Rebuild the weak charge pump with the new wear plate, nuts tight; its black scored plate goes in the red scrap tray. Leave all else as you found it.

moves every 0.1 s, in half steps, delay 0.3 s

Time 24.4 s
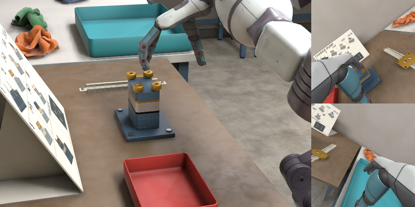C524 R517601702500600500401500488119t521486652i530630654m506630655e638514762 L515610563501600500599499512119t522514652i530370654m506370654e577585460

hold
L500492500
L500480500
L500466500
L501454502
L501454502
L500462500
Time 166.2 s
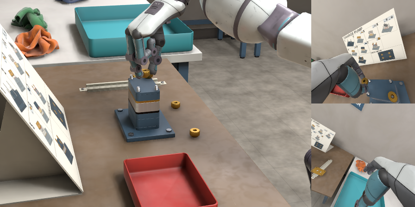C524 R517539702500600500401500488119t521486652i530630654m506630655e634481778 L501607542500600499578501563007t522461653i523423655m509445579e601581479

L570536524502540499500
L550566519502540499500
L531588511502540499500
L521592507502540499500e556496471
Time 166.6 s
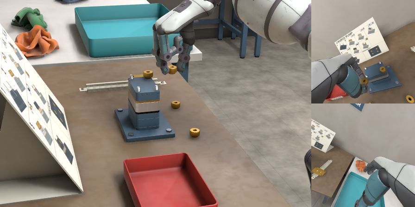C524 R517538702500600499401500488119t521486652i530630654m506630655e634481778 L517610548500600499592501538007t522461653i523423655m509445579e614579470

L515590503503540500500e548492473
L511582501503540500500e540490477
L508572501503540500500e531490481
L503558500501540502500e521486484
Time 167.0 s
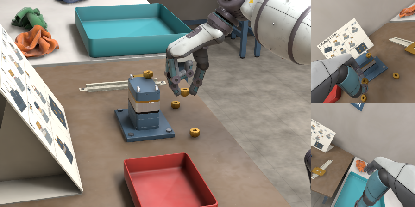C524 R517538702500600500401500488119t521486652i530630654m506630655e634481778 L522625549500600499599500514007t522461653i523423655m509445579e622579466

L500548500503538500500e513482485
L499540498503536500500
L498524497503524500500
L499518498
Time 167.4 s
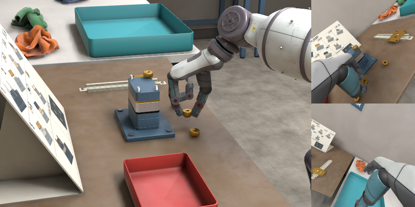C524 R517538702500600500401500488119t521486652i530630654m506630655e634481777 L524639550500600499599500486007t522461653i523423655m509445579e628577462

hold
L500504500500500500500
hold
hold
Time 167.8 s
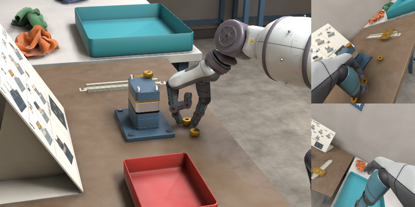C524 R517538702500600500401500488119t521486652i530630654m506630655e634481777 L524644550500600500596500472007t522461653i523423655m509445579e629575460

Lt503488497i502511497
L500498500t501496499i501504499
Lt499500500i500499500
Lt500501500
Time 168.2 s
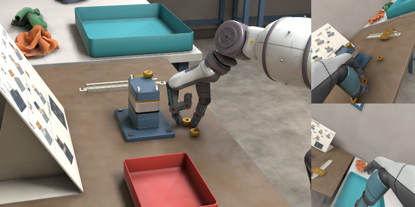C524 R517538702500600500401500488119t521486652i530630654m506630655e634481777 L524644550500600500596500472007t522461653i524423655m509445579e629575460

Lt500501500
Li500500499
Lt500503500i499497500
Lt500506500i499494500m500501504
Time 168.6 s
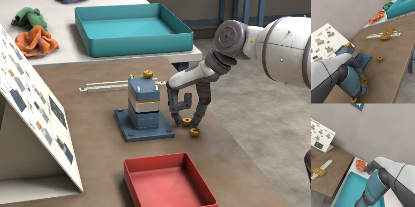C524 R517538702500600500401500488119t521486652i530630654m506630655e634481777 L524644550500600500596500472010t522463653i523421655m509445579e629575460

Lt500505500m500501508
Lm500502509
Lm499500508
Lm499499506
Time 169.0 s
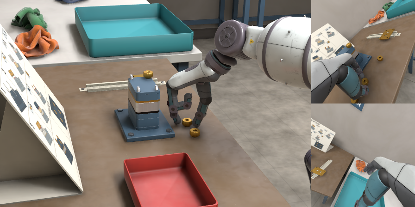C524 R517538702500600500401500488119t521486652i530630654m506630655e634481777 L524644550500600500596500472017t521469653i523416655m509446583e629575460

Lm500500503
Lm500500502
hold
Lm500499501
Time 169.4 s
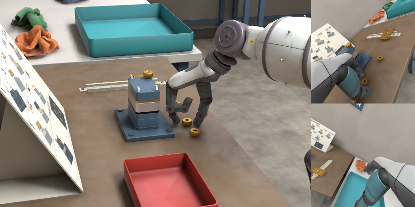C524 R517538702500600500401500488119t521486652i530630654m506630655e634481777 L524644550500600500596500472018t521469653i523415655m509446592e629575460

L500494500
L500488500
L500480500
L500474500500502500500
L500466500500516500500
L498460501500530500500
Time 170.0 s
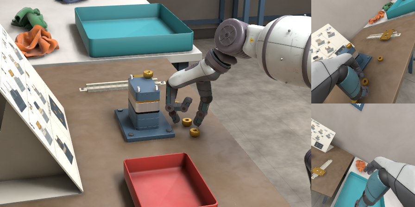C524 R517538702500600500401500488119t521486652i530630654m506630655e634481777 L524643550500600500596500472018t521469653i523415655m509446593e629575460

L496454501500536500500
L496454501502538499500
L496452501502538499500
L495452504502540499500
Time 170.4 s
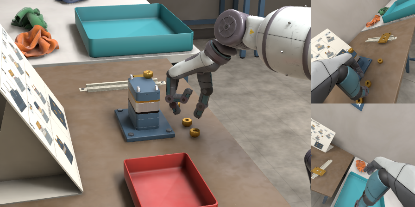C524 R517538702500600500401500488119t521486652i530630654m506630655e634481777 L524636550500600500593500462019t521469653i523415655m509446593e628570458

L494452505502540499500
L491452505500538497500
L491452505500538497500e470468498
L491452505502538499500
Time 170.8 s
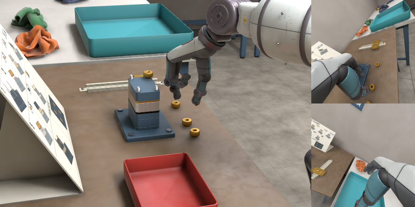C524 R517538702500600500401500488119t521486652i530630654m506630655e634481777 L523627550499600500579500439019t521469653i523415655m509446593e625562455

L491452502500538500500
L492454503502540499500
L488454507500540497500
L480458510500538497500
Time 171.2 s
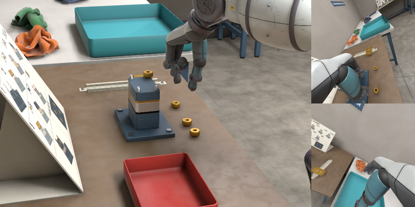C524 R517538702500600500401500488119t521486652i530630654m506630655e634481777 L521616551499600500557500418019t521469653i523415655m509446593e619555455

L469470516500538500500
L462484519500538500500
L457494523499538498500
L457496523499538498500
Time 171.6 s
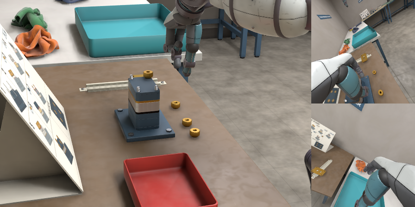C524 R517538702500600500401500488119t521486652i530630654m506630655e634481777 L518607553500600500532500405019t521469653i523415655m509446593e610554458

L457498523499538498500
L457500523499538498500e431500551
L457500523499538498500e430496554
L459504522500538500500e435496556
